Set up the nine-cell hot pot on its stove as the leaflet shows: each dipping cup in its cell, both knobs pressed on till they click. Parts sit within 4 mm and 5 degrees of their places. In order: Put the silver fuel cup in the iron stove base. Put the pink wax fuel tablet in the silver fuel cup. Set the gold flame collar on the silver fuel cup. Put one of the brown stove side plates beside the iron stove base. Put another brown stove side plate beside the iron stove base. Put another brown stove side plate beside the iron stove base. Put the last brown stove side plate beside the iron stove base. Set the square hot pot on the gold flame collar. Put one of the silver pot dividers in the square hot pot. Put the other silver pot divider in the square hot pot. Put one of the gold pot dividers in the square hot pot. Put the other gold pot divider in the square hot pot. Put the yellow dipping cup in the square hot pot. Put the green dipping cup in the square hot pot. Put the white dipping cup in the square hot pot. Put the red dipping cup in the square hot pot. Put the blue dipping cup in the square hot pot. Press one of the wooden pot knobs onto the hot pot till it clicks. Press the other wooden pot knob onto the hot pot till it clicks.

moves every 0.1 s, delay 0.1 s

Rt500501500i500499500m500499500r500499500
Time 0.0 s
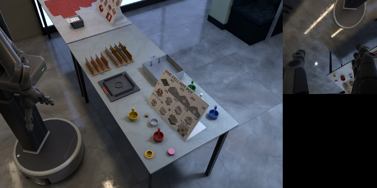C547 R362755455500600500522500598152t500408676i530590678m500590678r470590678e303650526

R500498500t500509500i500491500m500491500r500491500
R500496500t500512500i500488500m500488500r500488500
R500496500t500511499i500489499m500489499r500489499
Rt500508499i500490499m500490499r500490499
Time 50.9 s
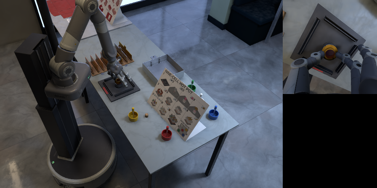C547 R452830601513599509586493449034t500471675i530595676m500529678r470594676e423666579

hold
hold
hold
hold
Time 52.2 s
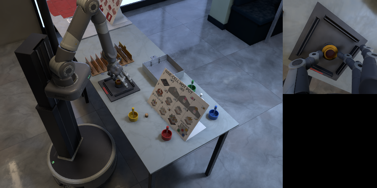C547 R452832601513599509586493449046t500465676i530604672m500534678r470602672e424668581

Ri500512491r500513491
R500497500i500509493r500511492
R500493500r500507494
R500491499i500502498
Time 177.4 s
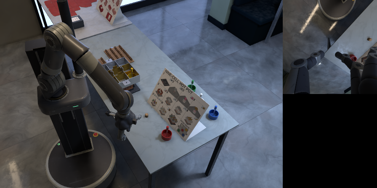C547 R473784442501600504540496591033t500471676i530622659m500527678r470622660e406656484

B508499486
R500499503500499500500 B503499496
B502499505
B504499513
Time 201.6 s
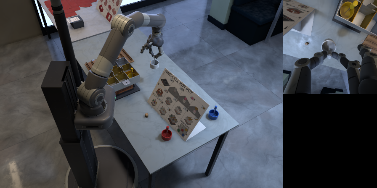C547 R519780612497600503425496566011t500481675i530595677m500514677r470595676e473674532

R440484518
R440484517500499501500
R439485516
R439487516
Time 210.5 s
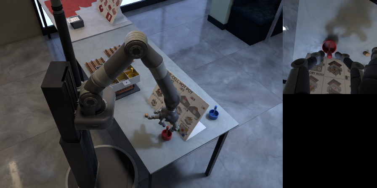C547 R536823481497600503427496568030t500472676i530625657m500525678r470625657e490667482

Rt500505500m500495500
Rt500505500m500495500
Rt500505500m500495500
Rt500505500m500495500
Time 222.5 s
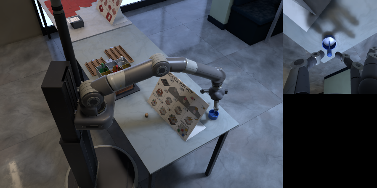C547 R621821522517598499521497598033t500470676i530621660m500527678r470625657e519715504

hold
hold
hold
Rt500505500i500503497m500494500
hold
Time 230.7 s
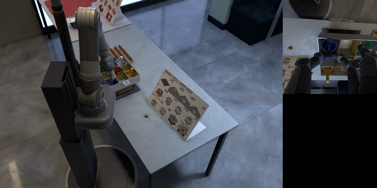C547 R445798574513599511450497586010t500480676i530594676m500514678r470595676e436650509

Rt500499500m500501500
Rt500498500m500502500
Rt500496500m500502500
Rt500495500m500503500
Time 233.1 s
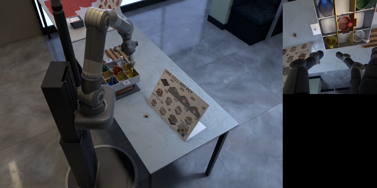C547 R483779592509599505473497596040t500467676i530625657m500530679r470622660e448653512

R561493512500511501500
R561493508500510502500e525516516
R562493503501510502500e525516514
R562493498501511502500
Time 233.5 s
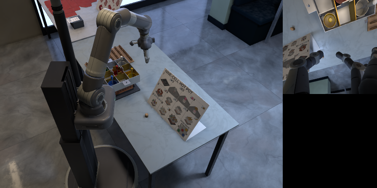C547 R509775598506600503489498599040t500467676i530625657m500530679r470622660e460660521

R562493494501511502500
R562496491500510502500
R561501490500510502500
R558512490501510501500
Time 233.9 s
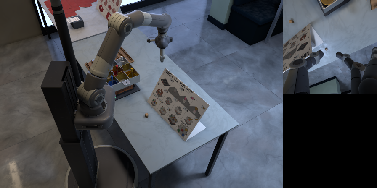C547 R537773596503600503505497600040t500467676i530625657m500530679r470622660e473669525

R553525490501509501500
R542540492501507501500
R530551495501505500500
R516558497
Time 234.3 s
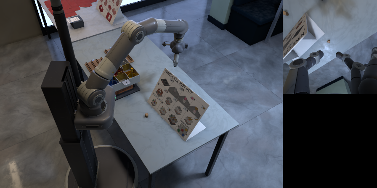C547 R560783592500600503519497598040t500467676i530625657m500530679r470622660e488683529

R506561499501501499500
R501563500
R499563501
R498560501
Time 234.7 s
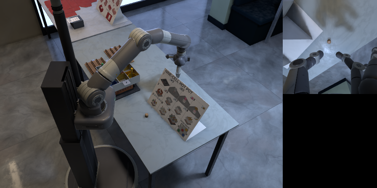C547 R565809590500600503522497598040t500467676i530625657m500530679r470622660e496696532

R498554501
R498540501
R498526501
R499512500
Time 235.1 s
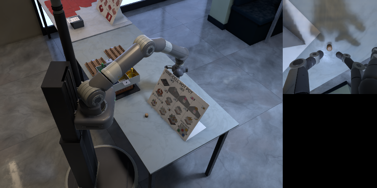C547 R565832591500600503522497598040t500467676i530625657m500530679r470622660e501708536

R499504500500500500500
hold
hold
R499507500e498503503
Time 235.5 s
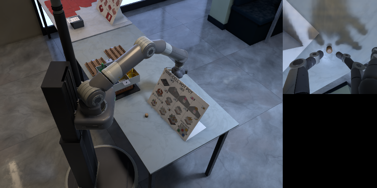C547 R564836591500600503522497598040t500467676i530625657m500530679r470622660e502710536

R498514500
R498518500
R499516500
R500509499
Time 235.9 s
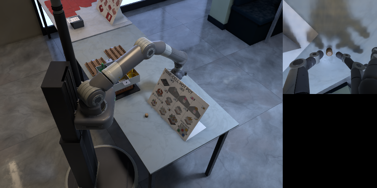C547 R564841591500600503522497598040t500467676i530625657m500530679r470622660e502713538

hold
R500500500
hold
Rt500505500m500495500r500503497
Rt500512500m500487500
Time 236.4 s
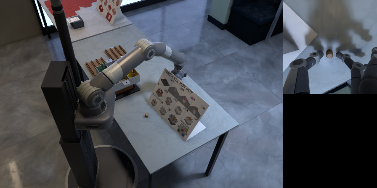C547 R564843591500600503522497598040t500467676i530625657m500530679r470622660e502715538

Rt500512500
Rt500503499m500494498
Rt500512496i500495504m500482493r500501499
Rt500521491i500493506m500468484r500498502
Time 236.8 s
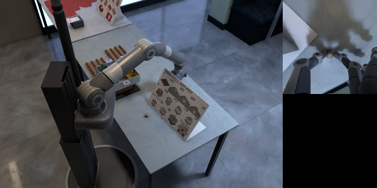C547 R564843591500600503522497598021t500476676i530625657m500520679r470621661e502715538

Rt500528487i500493506m500460478r500494504
Ri500492506r500493505
Ri500492506r500492506
Rt500526488i500492506r500492505
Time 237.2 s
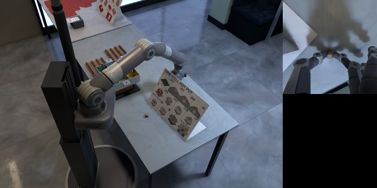C547 R564843591500600503522497598017t500478675i530617663m500518677r470614665e502715538

Ri500492505r500492505
R500498500i500492505
R500490500i500492505r500493504
R499481501i500492505r500493504
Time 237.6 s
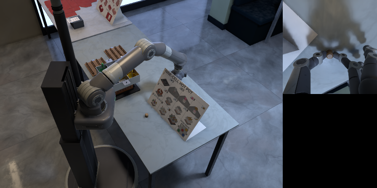C547 R564843591500600503522497598017t500478675i530607670m500518677r470606671e502715538

R493476507500501500500
R485476516500502500500
R475475528500503500500
R466474538500504500500
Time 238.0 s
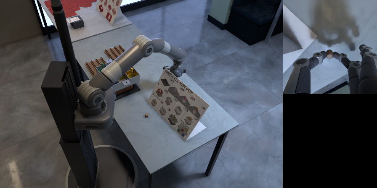C547 R561834594501600504523496597017t500478675i530599675m500518677r470599675e499708538

R462475542500505500500
R462476542500505500500
R463477542500505500500
R461477543500505500500
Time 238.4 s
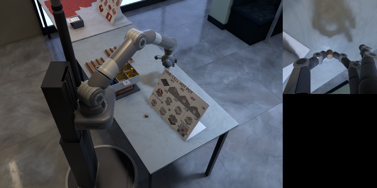C547 R545823612501600504530496595017t500478675i530599675m500518677r470599675e488702546

R459477541500505501500
R457476539500505501500
R455476534500505500500
R452476529500506500500
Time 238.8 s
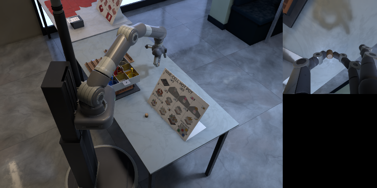C547 R528812630501600504537496593017t500478675i530599675m500518677r470599675e477701554

R449475524500506500500
R447474520500505500500
R445474514500505501500e466480502
R444475507500506501500e466477498
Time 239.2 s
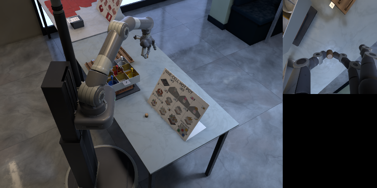C547 R506802641502600503545496589017t500478675i530599675m500518677r470599675e463694557

R444475502500506500500
R444476497500505500500
R443477493500505500500
R443477489499505501500
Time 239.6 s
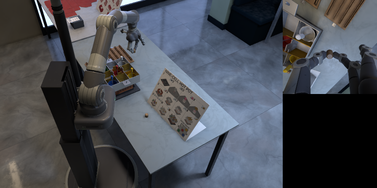C547 R481791643502600504553496585017t500478675i530599675m500518677r470599675e449683554

R443478487499505501500
R443480487500505500500
R442485488500505500500
R444492488499505501500
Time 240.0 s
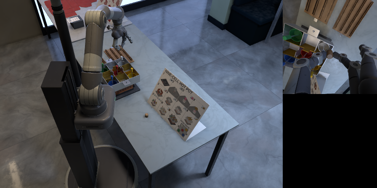C547 R456781638503600504560495580017t500478675i530599675m500518677r470599675e436672546

R455504490499504501500
R469517493
R484532496499501500500
R495542499e494514515
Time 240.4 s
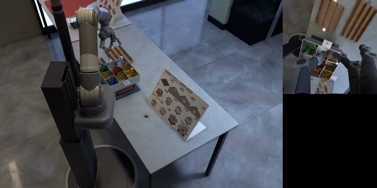C547 R436782634503600503564496577017t500478675i530599675m500518677r470599675e427669543

R500538500
R500527500
R501513499
hold
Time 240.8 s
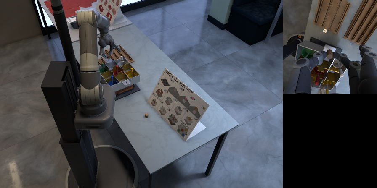C547 R434798633503600502565497576017t500478675i530599675m500518677r470599675e426675549

hold
hold
R500501500
R501502500501500501500
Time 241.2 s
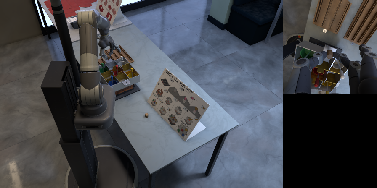C547 R434799633503600503565496576017t500478675i530599675m500518677r470599675e426675549

R501506499
R501509499
R500511499
R500510500
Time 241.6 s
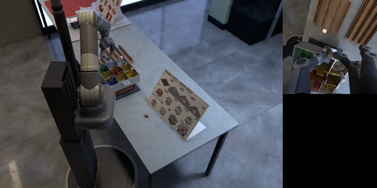C547 R435802633502600503565496576017t500478675i530599675m500518677r470599675e427676550

R500509499
R501509498
R502511497
R502513496
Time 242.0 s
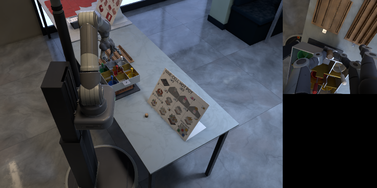C547 R435804633502600504565496576016t500479674i530599675m500518677r470599675e427677551

R502513496
R502512497
R501508499
R500504500
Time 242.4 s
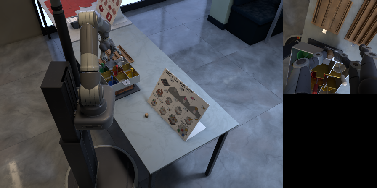C547 R435804633502600504565495576016t500480674i530599675m500519677r470599675e427676551

R500500501
R500497501
R500497500
R500497500
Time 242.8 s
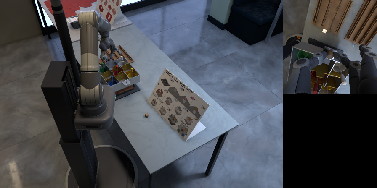C547 R435804633502600503565496576017t500479674i530599675m500519677r470599675e427677551

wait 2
Rt500513495m500478491r500499500
Rt500501500m500499500r500501500
Rt500499500m500501500r500501500
Rt500498500m500502500
Rt500497499m500503499r500499500
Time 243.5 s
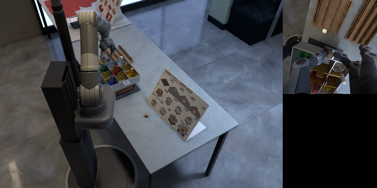C547 R435803633502600504565496576021t500476675i530599675m500521678r470600675e427676551

Rt500492500i500507496m500509500r500506496
Rt500491500i500514491r500516490
Rt500494501i500515491r500519487
Ri500515490
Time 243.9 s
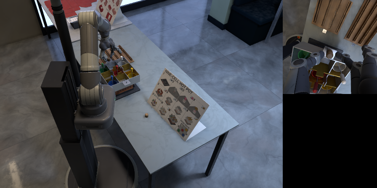C547 R435803633502600503565496576036t500469675i530608670m500529678r470610669e427676551

Ri500513490r500510492
R500495500i500507494m500501500r500507494
R500485500i500505496r500505496
R500473500i500504496
